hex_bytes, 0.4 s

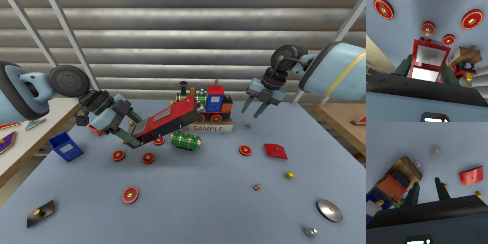R 271 332 410, -20 98 1, 88 18 -44, 40. L -141 313 281, 57 82 -3, 6 0 100, 67. Base. Camera 448, 0 69 73, 100 0 0

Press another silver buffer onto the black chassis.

A7697CA235FD8FE928A348008008008008008007AD800800800
